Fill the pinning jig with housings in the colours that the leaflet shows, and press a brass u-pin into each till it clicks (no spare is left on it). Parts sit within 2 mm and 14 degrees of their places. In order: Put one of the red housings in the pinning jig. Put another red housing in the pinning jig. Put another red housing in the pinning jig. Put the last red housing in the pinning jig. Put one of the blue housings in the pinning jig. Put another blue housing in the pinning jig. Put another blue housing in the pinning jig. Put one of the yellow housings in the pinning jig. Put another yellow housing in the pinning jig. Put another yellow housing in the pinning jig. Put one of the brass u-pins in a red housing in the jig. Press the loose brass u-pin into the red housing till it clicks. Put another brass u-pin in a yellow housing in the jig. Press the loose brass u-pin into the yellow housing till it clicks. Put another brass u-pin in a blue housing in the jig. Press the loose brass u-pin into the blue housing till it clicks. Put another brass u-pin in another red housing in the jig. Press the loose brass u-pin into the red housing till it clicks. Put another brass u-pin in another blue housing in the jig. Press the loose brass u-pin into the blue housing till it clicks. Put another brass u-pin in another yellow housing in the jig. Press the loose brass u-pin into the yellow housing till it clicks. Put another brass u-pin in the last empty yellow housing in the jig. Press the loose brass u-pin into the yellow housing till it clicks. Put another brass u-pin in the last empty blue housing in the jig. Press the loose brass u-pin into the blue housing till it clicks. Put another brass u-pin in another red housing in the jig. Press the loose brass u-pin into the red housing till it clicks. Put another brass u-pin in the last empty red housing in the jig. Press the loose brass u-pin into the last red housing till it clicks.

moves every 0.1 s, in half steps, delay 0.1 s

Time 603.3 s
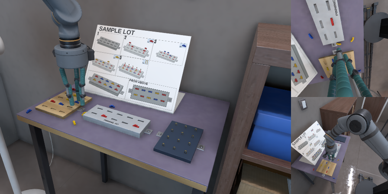C528 R440596427501600500508500400026e414480393

R405500546
R422500537
R443500528
R466500519
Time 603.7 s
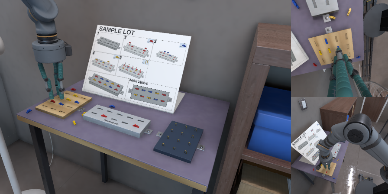C528 R419596436501600500508500400026e400480399

R482500509
R493502502
hold
R500502500
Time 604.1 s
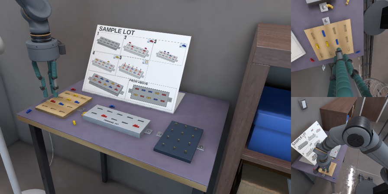C528 R414596439500600500508500400026e397480401

hold
hold
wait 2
R506504499500500500489
R508510496
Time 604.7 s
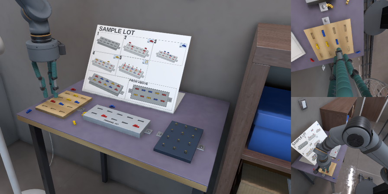C528 R414596439500600500509500400026e397480401

R508514496
R504516498
R503518500
R500518500
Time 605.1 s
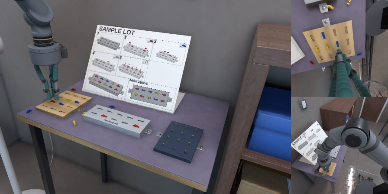C528 R416599438500600500509500400015e398482402

R500512500
R500506500
R500504500
R500504500
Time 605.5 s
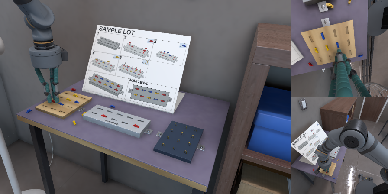C528 R416602438500600500509500400015e399484403

hold
hold
R500500500500500500492
hold
hold
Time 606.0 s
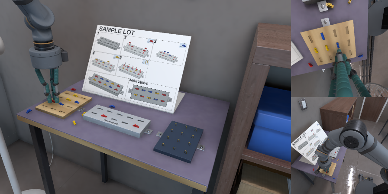C528 R416602438500600500508500400013e399484403

hold
hold
hold
R502492501
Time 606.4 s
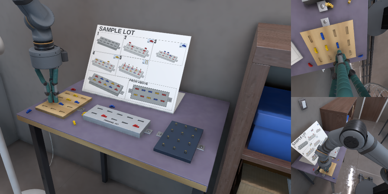C528 R416602438500600500509500400008e399484403

R502484501
R501476498
R507472495
R528478492
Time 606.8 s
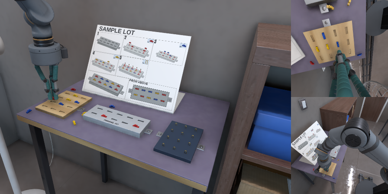C528 R416598438500600500509500400008e398482402

R551486485
R580494478
R601498472
R611500470
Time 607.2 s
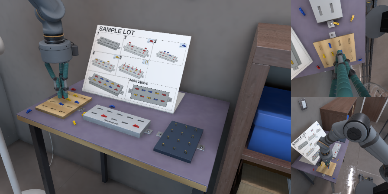C528 R430596435500600500509500400008e405481398

R611500470
R605502471
R594500474
R573500481
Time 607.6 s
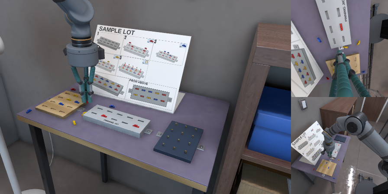C528 R453596428499600500508500400008e421485393

R556500486
R533504491
R517506496
R506506499
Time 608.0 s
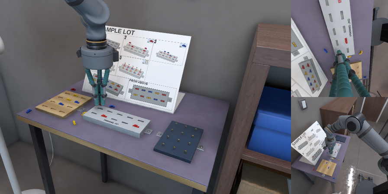C528 R464596425499600500509500400008e430489390

R502506501
hold
hold
hold
hold
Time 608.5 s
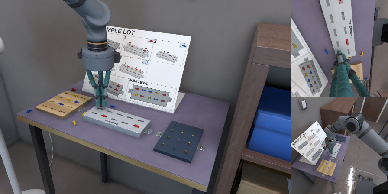C528 R464597425500600500509500400008e430490390

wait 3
R498506499
R498510499
R500510500
R500508500
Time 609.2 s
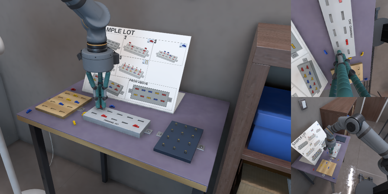C528 R464599425500600500509500400008e430491390

R500506500
R500506500
R500506500
R500506500
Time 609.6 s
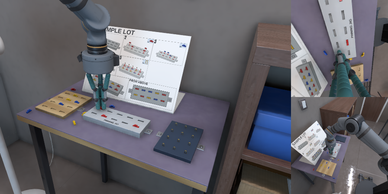C528 R464600425500600500509500400008e431492390

hold
hold
hold
R500500500500500500506
hold
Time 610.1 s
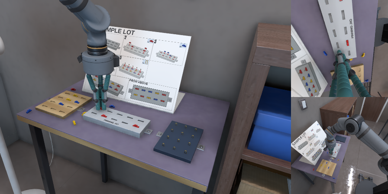C528 R464601425500600500508500400008e431492391

hold
hold
hold
hold
R500492500
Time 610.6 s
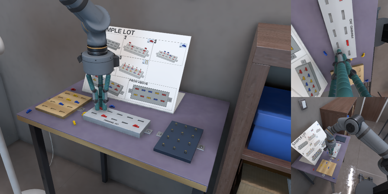C528 R464601425500600500508500400015e431492391

R500486500500500500511
R499480502
R496480505500498500500
R485486518500496500500
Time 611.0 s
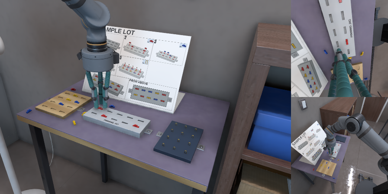C528 R464597425500600500509500400024e430490390

R468492536500492500500
R447498560501488498500
R433500577503484500500
R425500586503482500500
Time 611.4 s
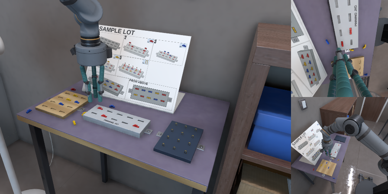C528 R455596435500600501516501401026e425490394

R424500588504482498500
R423500589504482498500
R424500588504482498500
R429500582504482498500
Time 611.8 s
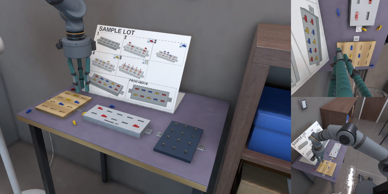C528 R438596454501600503529503404026e414496403

R439500574504484498500
R453500557503488500500
R465502541503492500500
R481506526
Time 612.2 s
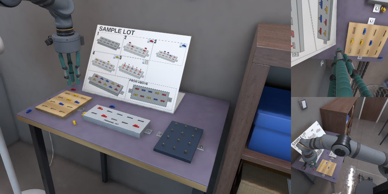C528 R426596468502600505539504408026e406506411

R491510514
R497512503
R500512500
hold
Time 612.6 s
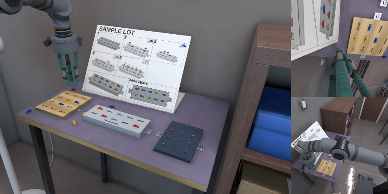C528 R424598471502600505540504408026e404510412

R502502501
hold
hold
hold
R500510503500498500490
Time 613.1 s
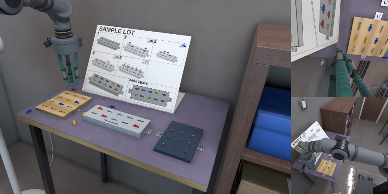C528 R424598471502600506540505408026e404511412

R500522503500496500500
R502524501
R502518501
R502512501
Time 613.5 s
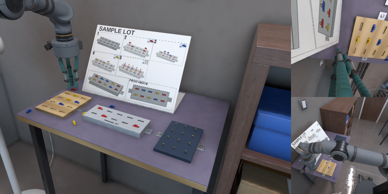C528 R424602471502600505542504409016e404514413

R500510500
R502506501
R499504502
R500502500
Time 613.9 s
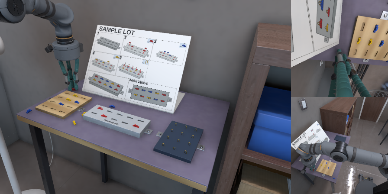C528 R424604471502600506542504409016e404516413

hold
hold
R500500500500500500492
hold
hold
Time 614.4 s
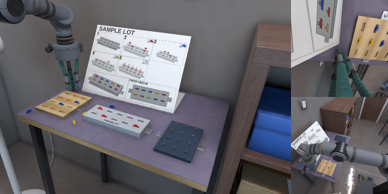C528 R424604471502600506542505409016e404517413

hold
hold
hold
R500492500500500500497
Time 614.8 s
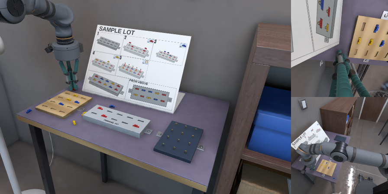C528 R424604471502600506542505409009e404517413

R500482500
R500472500
R503466497
R512468489
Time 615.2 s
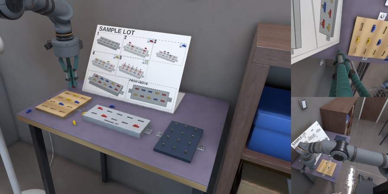C528 R424600471502600506542505409008e404514413

R528476476500504500500
R550488459499508502500
R570496441497510500500
R586500428497510500500
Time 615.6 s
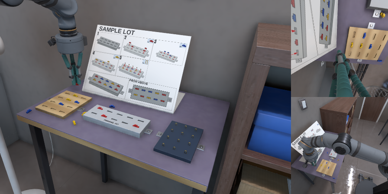C528 R432596465502600505538504408008e408505410

R590500424497510503500
R592500421497512503500
R594500422497512500500
R592500423497512500500
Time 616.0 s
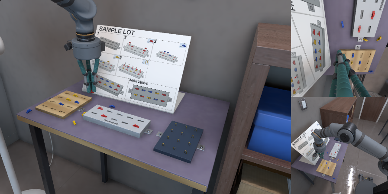C528 R452596448501600504530503405008e420498401

R592500423497512500500
R594500422497512500500
R591500422497512500500
R592500423497512500500
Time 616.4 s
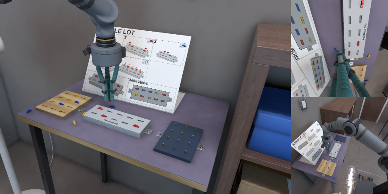C528 R473596432501600502522502402008e434497392

R592500423497512500500
R586500428499512502500
R577502436499510502500
R561500449498508499500
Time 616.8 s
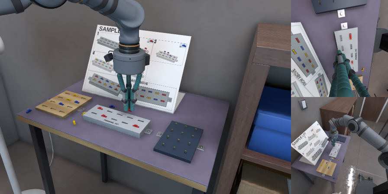C528 R492596415500600501513501401008e447502381

R544500463498506499500
R527502481
R513506490
R505508497
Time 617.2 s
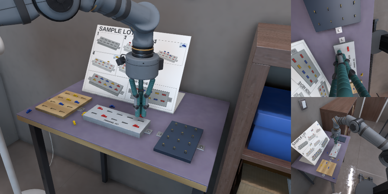C528 R500596408500600500509500400008e454507376

R503508500
hold
hold
hold
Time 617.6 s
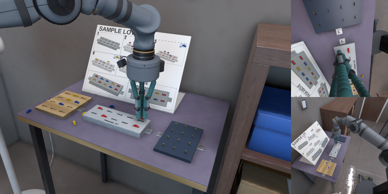C528 R501597408500600500509500400008e454508375

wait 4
R498504499
R498510499
R500510500
R502508501
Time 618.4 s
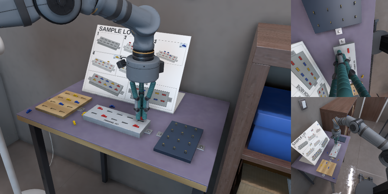C528 R501598408500600500509500400008e454508375

R502506501
R500506500
R500506500
R500506500
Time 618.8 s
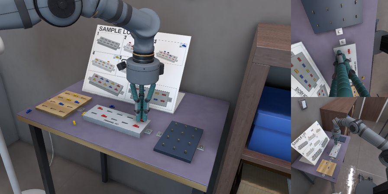C528 R501600408500600500509500400008e454510376

R500506500
hold
R500504500
hold
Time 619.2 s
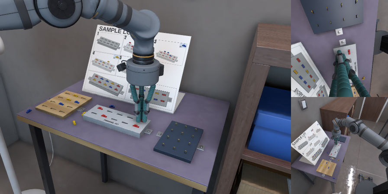C528 R501601408500600500509500400008e455510376

R500502500500502500506
hold
hold
hold
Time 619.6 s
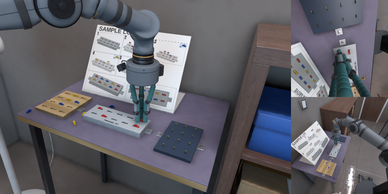C528 R501601408500600500508500400015e454510376

hold
hold
R500492500
R500484500500500500511
R497478500
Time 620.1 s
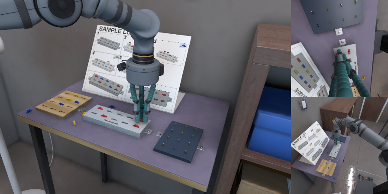C528 R501600408500600500508500400015e454510376

R492478504
R471484510
R448494519
R418498530e441448534
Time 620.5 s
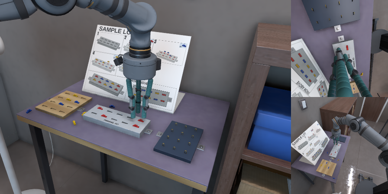C528 R497596409500600500508500400025e452504376

R397498536
R386498540
R384500539
R384500539499500502500
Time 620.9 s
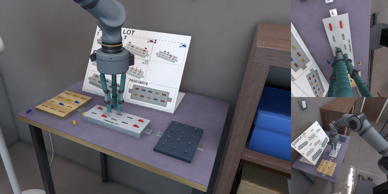C528 R474596418501600501508501400025e437492384

R380500541
R380500541
R383500540
R390500538
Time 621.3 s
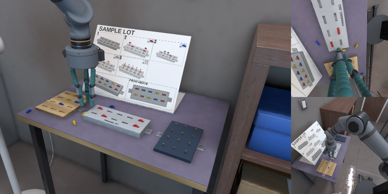C528 R445596427501600500508500400025e416483393

R398500535
R416500529
R437500523
R460500514
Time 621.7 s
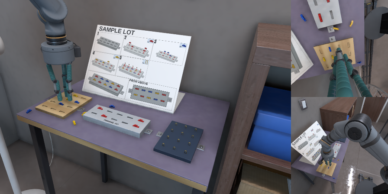C528 R427596434501600500508500400025e404481397

R479502506
R493502502
R499502502
hold
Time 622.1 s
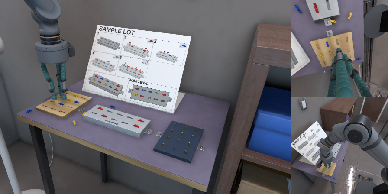C528 R424596434500600500508500400025e402481398

hold
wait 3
R504506498500500500490
R507510495
R507514495
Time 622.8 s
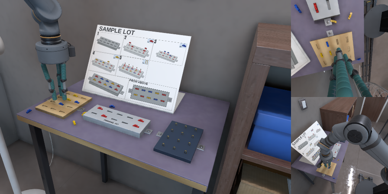C528 R424597434500600500509500400025e403482398

R503516497
R501518498
R500518500
R499512502
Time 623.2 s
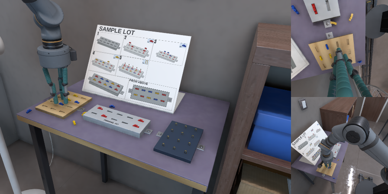C528 R425600434500600500509500400024e404483399

R499506502
R500504500
R500504500
hold
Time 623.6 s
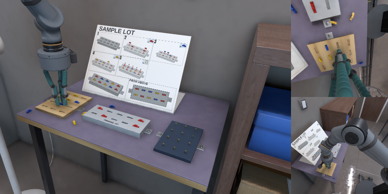C528 R425602434500600500509500400015e404485400

hold
R500500500500500500492
hold
hold
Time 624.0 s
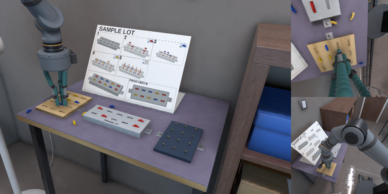C528 R425602434500600500508500400014e404485400

hold
hold
hold
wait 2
R500492500
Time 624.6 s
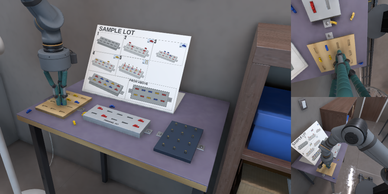C528 R425602434500600500508500400008e404485400

R501482498
R504474498
R511470496
R531478484
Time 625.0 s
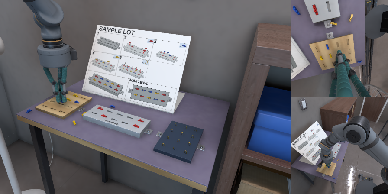C528 R426597433500600500508500400008e404482398

R558488471
R587496458
R605500452
R610502446
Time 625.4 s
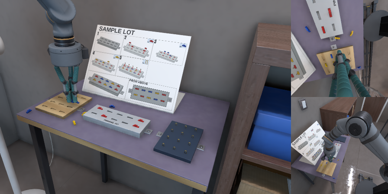C528 R440596427500600500508500400008e411481394

R613500446
R613500446
R612500447
R608500449
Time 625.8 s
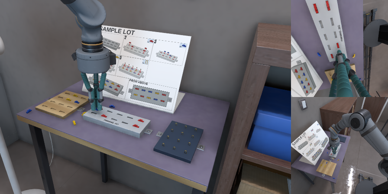C528 R465596415500600500509500400008e428485386

R599500453
R579500462
R561500470
R537502484
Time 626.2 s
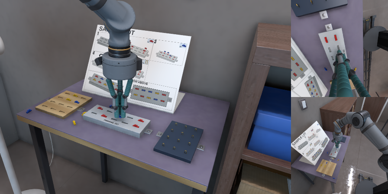C528 R485596405499600500509500400008e442491378

R519506493
R507508498
R501506498
R500504500
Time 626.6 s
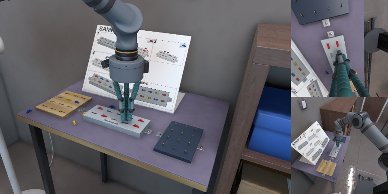C528 R489597404500600500509500400008e446493376

hold
hold
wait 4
R500504500
R500508500
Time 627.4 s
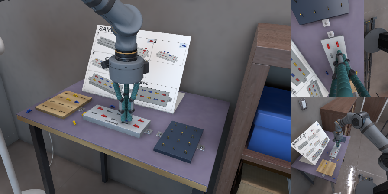C528 R489597404500600500508500400008e446494376

R499510502
R499508502
R500506500
R500506500
